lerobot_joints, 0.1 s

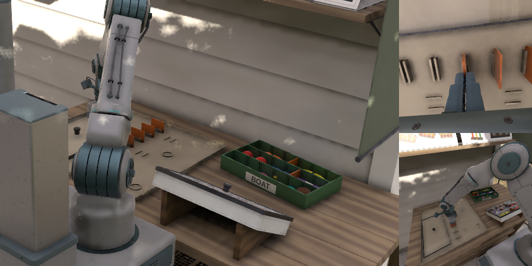R joints -29 36 18 102 -15 44 -36, 439 347 65, 0 0 -100, 100 1 0, 2. Torso joints 477. Base. Camera -867 -867 895, 76 51 -41, 58 -81 7
{"j1.pos": -28.9, "j2.pos": 35.7, "j3.pos": 17.9, "j4.pos": 102.5, "j5.pos": -14.8, "j6.pos": 44.0, "j7.pos": -36.2, "grip.pos": 2, "t1.pos": 476.8, "forward.pos": 0.0, "left.pos": 0.0, "turn_left.pos": 0.0}

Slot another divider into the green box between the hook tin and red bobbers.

{"j1.pos": -26.8, "j2.pos": 31.4, "j3.pos": 18.7, "j4.pos": 101.2, "j5.pos": -12.4, "j6.pos": 49.7, "j7.pos": -36.8, "grip.pos": 0, "t1.pos": 476.9, "forward.pos": 0.0, "left.pos": 0.0, "turn_left.pos": 0.0}
